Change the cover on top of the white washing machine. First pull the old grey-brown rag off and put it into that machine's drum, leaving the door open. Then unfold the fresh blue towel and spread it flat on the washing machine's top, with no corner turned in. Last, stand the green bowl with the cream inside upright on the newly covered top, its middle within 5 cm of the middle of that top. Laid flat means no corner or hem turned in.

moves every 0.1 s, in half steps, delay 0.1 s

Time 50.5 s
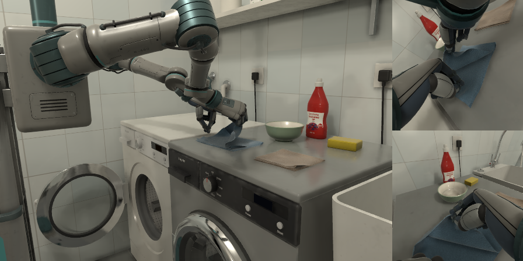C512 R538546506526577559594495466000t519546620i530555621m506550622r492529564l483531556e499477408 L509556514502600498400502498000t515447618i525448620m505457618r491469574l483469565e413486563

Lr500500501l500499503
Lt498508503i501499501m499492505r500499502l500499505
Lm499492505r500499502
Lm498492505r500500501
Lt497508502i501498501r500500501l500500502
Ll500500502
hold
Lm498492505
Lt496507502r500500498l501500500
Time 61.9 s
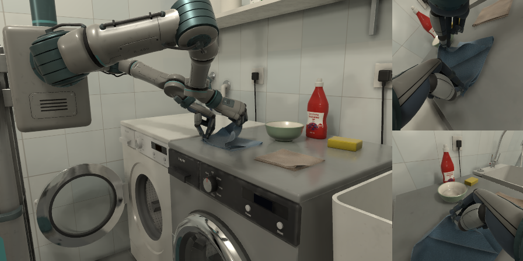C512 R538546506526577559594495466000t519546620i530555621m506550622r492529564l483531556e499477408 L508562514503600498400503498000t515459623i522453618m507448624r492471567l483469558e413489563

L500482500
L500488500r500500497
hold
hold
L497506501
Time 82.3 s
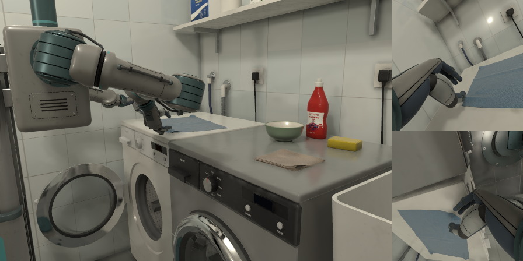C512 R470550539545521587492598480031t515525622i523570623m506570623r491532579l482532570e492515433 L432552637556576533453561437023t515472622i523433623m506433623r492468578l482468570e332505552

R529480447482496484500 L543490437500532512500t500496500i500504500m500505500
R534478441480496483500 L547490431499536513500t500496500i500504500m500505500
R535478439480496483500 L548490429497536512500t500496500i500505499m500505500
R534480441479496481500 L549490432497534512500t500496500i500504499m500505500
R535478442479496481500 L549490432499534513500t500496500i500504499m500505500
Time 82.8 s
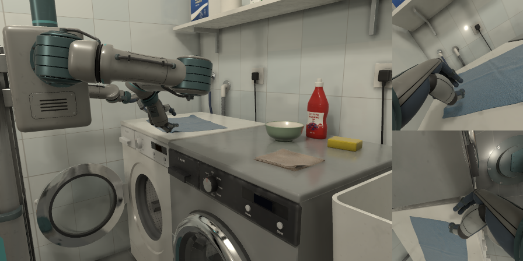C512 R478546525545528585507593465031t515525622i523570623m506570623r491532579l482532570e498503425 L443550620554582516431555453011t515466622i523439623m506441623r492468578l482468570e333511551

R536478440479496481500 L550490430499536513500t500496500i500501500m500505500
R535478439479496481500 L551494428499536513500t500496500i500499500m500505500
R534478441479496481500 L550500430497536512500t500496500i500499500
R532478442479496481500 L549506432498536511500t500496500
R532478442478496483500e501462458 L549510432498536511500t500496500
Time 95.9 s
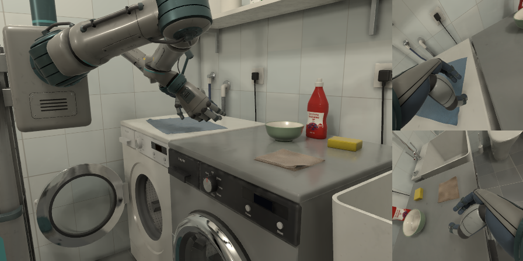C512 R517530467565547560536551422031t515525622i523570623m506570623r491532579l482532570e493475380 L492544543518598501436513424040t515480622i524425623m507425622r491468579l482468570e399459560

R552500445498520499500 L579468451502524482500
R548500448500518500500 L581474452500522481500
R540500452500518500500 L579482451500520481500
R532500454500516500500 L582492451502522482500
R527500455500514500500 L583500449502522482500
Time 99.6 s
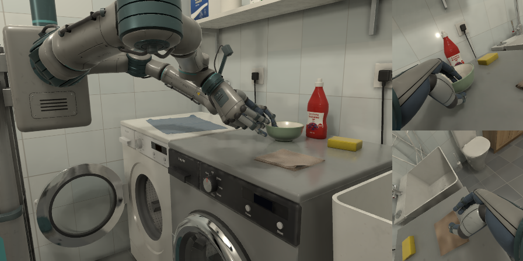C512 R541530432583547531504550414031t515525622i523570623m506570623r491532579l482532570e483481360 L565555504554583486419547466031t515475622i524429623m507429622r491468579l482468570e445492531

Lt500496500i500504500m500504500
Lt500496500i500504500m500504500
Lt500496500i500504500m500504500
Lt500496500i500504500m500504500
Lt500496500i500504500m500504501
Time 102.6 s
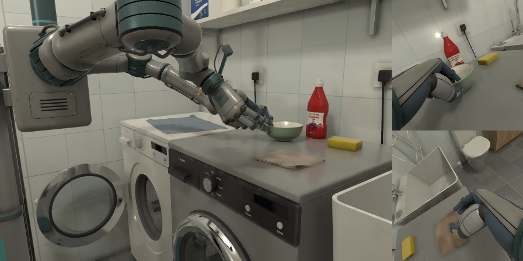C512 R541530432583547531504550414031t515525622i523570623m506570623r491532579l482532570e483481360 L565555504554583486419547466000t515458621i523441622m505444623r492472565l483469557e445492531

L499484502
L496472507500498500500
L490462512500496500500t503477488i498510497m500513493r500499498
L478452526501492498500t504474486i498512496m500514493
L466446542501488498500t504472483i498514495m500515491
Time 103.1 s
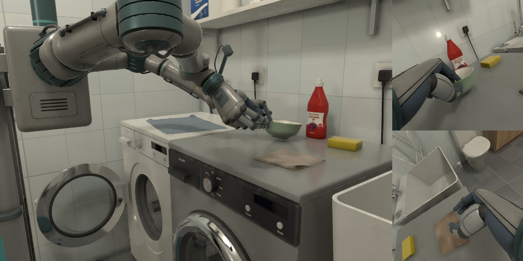C512 R541531432583547531504550414031t515525622i523570623m506570623r491532579l482532570e483481360 L563548506554583487419547464001t515458621i523440622m505444622r492471565l483469557e444488533

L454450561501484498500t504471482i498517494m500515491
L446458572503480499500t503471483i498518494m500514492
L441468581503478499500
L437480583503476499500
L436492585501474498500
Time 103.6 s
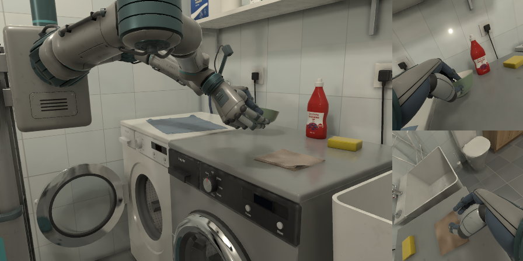C512 R541530432583547531504551414031t515525622i523570623m506570623r491532579l482532570e483481360 L549538524556583497427548451000t516457621i524440622m505445622r492471564l483469557e433477546

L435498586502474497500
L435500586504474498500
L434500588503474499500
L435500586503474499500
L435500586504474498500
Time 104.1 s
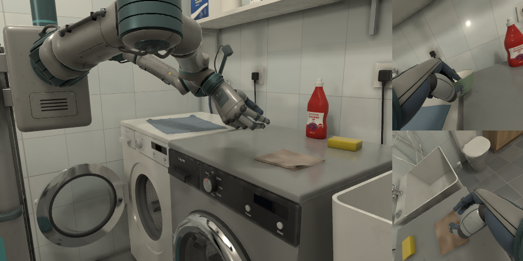C512 R541530433583547531504551414031t515525622i523570623m506570623r491532579l482532570e483481360 L531538548556582512441549436000t516457621i524440622m504445622r492471564l483469557e419475557

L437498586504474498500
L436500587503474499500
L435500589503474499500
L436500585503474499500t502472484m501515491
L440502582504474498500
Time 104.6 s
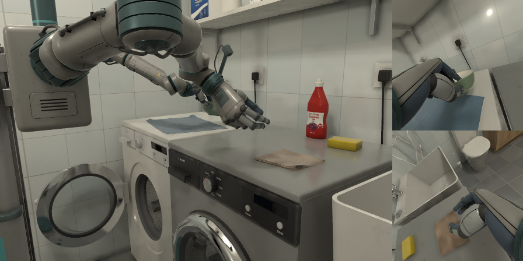C512 R541530433583547531504550414031t515525622i523570623m506570623r491532579l482532570e483481360 L514538572552581526459551424000t516457621i524440622m504445622r492471564l483469557e404476565

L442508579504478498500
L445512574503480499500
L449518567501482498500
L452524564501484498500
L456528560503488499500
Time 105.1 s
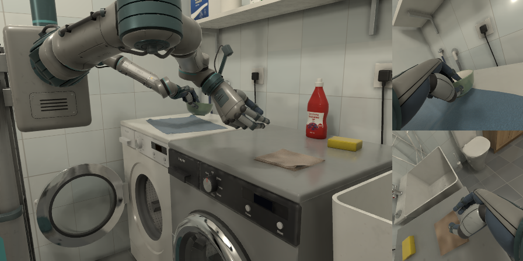C512 R541530433583547531504550414031t515525622i523570623m506570623r491532579l482532570e483481360 L498542593547580536475552418000t515457621i524440622m503445622r492471564l483469557e393479569

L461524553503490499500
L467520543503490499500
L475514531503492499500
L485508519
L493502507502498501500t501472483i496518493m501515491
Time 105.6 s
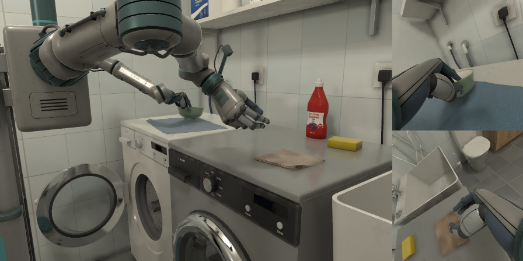C512 R541530433583547531504550414031t515525622i523570623m506570623r491532579l482532570e483481360 L489548605544580541482553417000t515458621i524440622m503445622r492471564l483469557e387483570

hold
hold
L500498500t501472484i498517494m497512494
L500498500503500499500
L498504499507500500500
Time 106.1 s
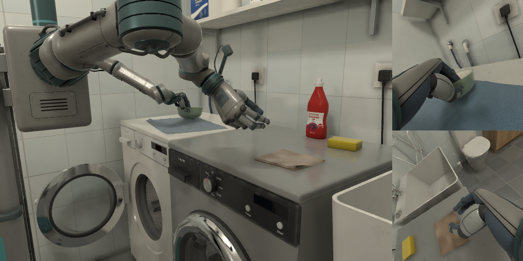C512 R541530433583547531504550414031t515525622i523570623m506570623r491532579l482532570e483481360 L489548606544580542482553417000t515458621i522441622m507445622r492471564l483469557e387483570

L499508497511500498500m499514492
L500512496514500497500
L500516496516500498500
L500518496513500499500
L500516496508500498500
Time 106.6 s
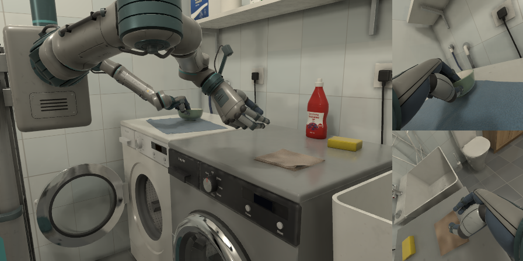C512 R541530433583547531504550414031t515525622i523570623m506570623r491532579l482532570e483481360 L489552605545575549483561423000t515458621i522441622m508445622r492471564l483469557e390485570

L499512494506500499500
L499506497
L498502499
hold
hold
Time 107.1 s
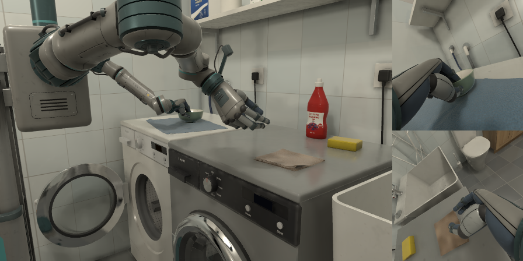C512 R541530433583547531504550414031t515525622i523570623m506570623r491532579l482532570e483481360 L489554605545573551483564425000t515458621i522441622m508445622r492471564l483469557e392486570

hold
L500500500t500485493i499508497m498507496r500500499
Lt499500500i500499500m499500500r500500499l499500500
Lt500502500i500498500m500498500r499500500l499500500
Lt500504500i500496500m501496500r499500500l501500500
Lt500513500i500489501m501488500r500500503l501500502
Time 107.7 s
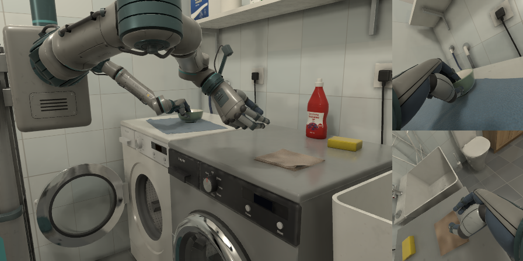C512 R541530432583547531504550414031t515525622i523570623m506570623r491532579l482532570e483481360 L489554605545573552483564425004t515460621i522439622m507443623r492471564l482469556e392486570

Lt500522500i501482501m500483500r500499506l501500507
Lt500517501i501488501m499487500l500500510
Lt500509501i501497500l500500505
Lr500499503l500500505
Lr500499503l500500505
hold
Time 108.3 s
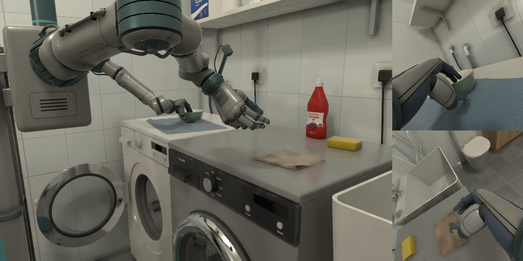C512 R541530432583547531504550414031t515525622i523570623m506570623r491532579l482532570e483481360 L489554605545573552483564425038t515479622i524426623m507426623r492470572l482469565e392486570

Lr499499503l500499502
Lr499499503l501499502
hold
Lr500500502l500499502
hold
Ll500499502
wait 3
L498494496
L494486494497502501500
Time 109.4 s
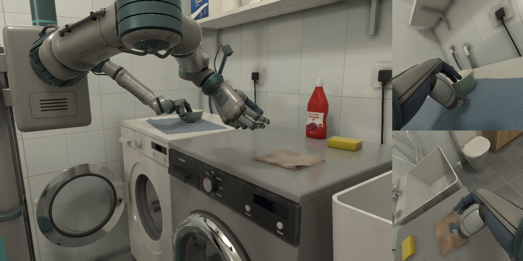C512 R541530432583547531504550414031t515525622i523570623m506570623r491532579l482532570e483481360 L489554605545573552483564425038t515479622i524426623m507426623r491468578l482468571e392486570

L489474488494504501500
L483464482494504501500
L476454475494504501500
L469448470493506503500
L458446461491506503500
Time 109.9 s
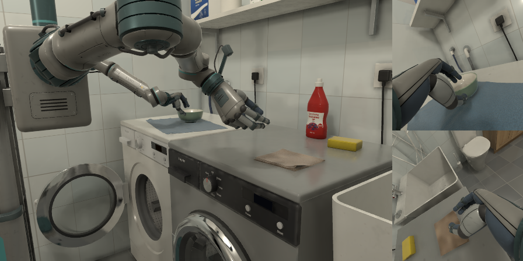C512 R541530432583547531504550414031t515525622i523570623m506570623r491532579l482532570e483481360 L484545600546576547480560422038t515479622i524426623m507426623r491468578l482468571e383484571

L448446452489508502500
L440446445489508502500
L438446441489508502500
L442452446489508502500
L449458453492508502500
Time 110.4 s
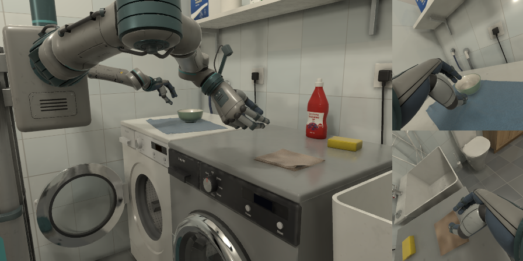C512 R541530432583547531504551414031t515525622i523570623m506570623r491532579l482532570e483481360 L469530585547581535473551418038t515479622i524426623m507426623r491468578l482468571e358491568

L464470467493506503500
L477482480
L489494491497500501500
hold
hold
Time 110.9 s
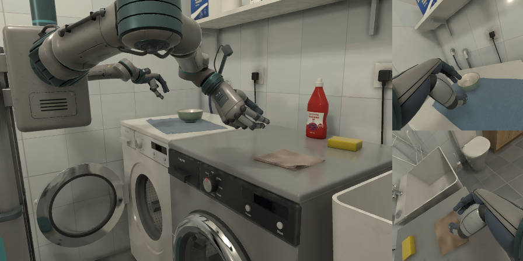C512 R541530432583547531504551414031t515525622i523570623m506570623r491532579l482532570e483481360 L462525578547583530470547417038t515479622i524426623m507426623r491468578l482468571e346502562

hold
hold
hold
hold
hold
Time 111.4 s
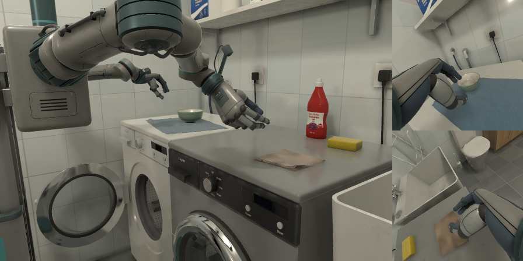C512 R541530432583547531504550414031t515525622i523570623m506570623r491532579l482532570e483481360 L462525578547583530470547417038t515479622i524426623m507426623r491468578l482468571e346502562

hold
hold
hold
hold
hold
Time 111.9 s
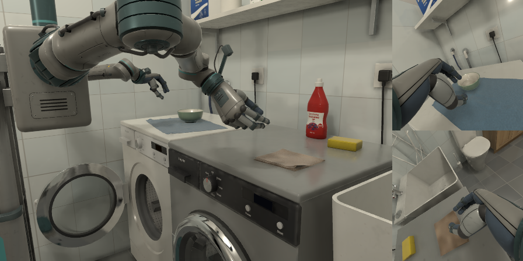C512 R541530432583547531504550414031t515525622i523570623m506570623r491532579l482532570e483481360 L462525578547583530470547417038t515479622i524426623m507426623r491468578l482468571e346502562

done
